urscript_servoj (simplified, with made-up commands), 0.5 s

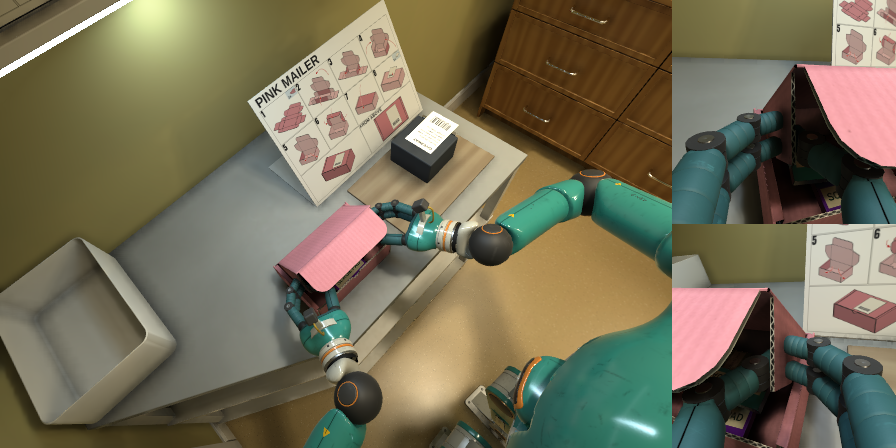R joints 61 45 -47 131 -4 -71 156, 553 -42 115, 89 34 -30, 33 -94 -8, 0, tips 0 -8 145, 12 7 145, -12 7 146. L joints 52 65 -40 138 -2 -64 166, 545 155 118, 92 -25 -29, -24 -97 8, 0, tips 0 8 146, 12 -7 146, -12 -7 146. Torso joints 385. Base. Camera 291 210 792, 40 -25 -88, -68 -73 -10
right: servoj([1.0624, 0.7817, -0.8122, 2.2906, -0.0705, -1.2400, 2.7292])
right: rq_move(255)
right: set_thumb([0.000, -0.008, 0.145])
right: set_index([0.012, 0.007, 0.145])
right: set_middle([-0.012, 0.007, 0.146])
left: servoj([0.9015, 1.1336, -0.6991, 2.4165, -0.0386, -1.1201, 2.9034])
left: rq_move(255)
left: set_thumb([0.000, 0.008, 0.146])
left: set_index([0.012, -0.007, 0.146])
left: set_middle([-0.012, -0.007, 0.146])
set_torso([0.385])
set_base([0.000, 0.000, 0.0000])

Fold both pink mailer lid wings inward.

right: servoj([1.0647, 0.7817, -0.8160, 2.2834, -0.0638, -1.2342, 2.7250])
right: rq_move(254)
right: set_thumb([0.000, 0.015, 0.131])
right: set_index([0.012, -0.010, 0.137])
right: set_middle([-0.012, -0.011, 0.137])
left: servoj([0.9052, 1.1320, -0.7007, 2.4119, -0.0373, -1.1160, 2.8977])
left: rq_move(225)
left: set_thumb([0.000, 0.020, 0.146])
left: set_index([0.012, -0.020, 0.147])
left: set_middle([-0.012, -0.019, 0.146])
set_base([0.000, 0.000, -0.0004])
